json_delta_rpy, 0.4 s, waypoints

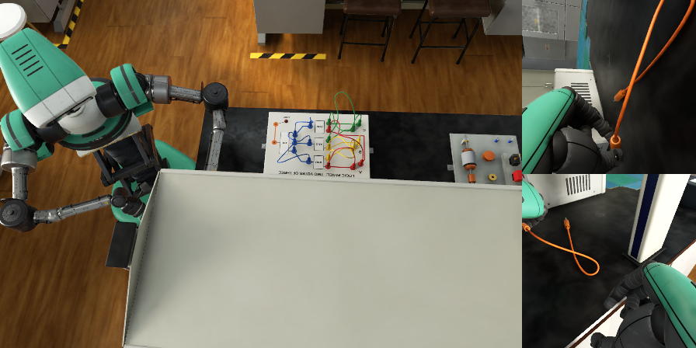R 540 132 63, 1 53 -85, 100 -1 0, 18, tips 15 23 124, 15 70 125, 6 44 74, -10 41 66, -21 39 60. L 681 355 56, 40 53 -74, -85 52 -8, 0, tips 15 -36 124, 16 -58 126, 6 -45 63, -10 -43 56, -22 -42 51. Base. Camera 1074 358 1396, -39 10 -92, 43 90 -8

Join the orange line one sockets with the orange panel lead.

{"right": {"position": {"x": 0.3, "y": 10.7, "z": 0.0}, "grip": 0.20, "thumb": {"thumb_x": 0.0, "thumb_y": 0.3, "thumb_z": 0.0}, "index": {"index_x": -0.6, "index_y": -0.6, "index_z": -0.1}, "middle": {"middle_x": -0.1, "middle_y": 0.0, "middle_z": 0.2}, "ring": {"ring_x": 0.0, "ring_y": 0.0, "ring_z": 0.1}, "little": {"little_x": 0.6, "little_y": 0.0, "little_z": -0.7}}, "left": {"position": {"x": -66.2, "y": 15.7, "z": 69.7}, "rotation": {"roll": -10.7, "pitch": 5.5, "yaw": 7.4}, "thumb": {"thumb_x": 2.2, "thumb_y": -16.6, "thumb_z": -5.9}, "index": {"index_x": 3.0, "index_y": 17.4, "index_z": -6.7}, "middle": {"middle_x": 0.0, "middle_y": -0.5, "middle_z": -0.6}, "ring": {"ring_x": -0.1, "ring_y": 0.2, "ring_z": 0.2}, "little": {"little_x": 0.3, "little_y": 0.0, "little_z": -0.2}}, "base": {"forward": -0.1, "left": 0.1, "turn_left": 0.0}}
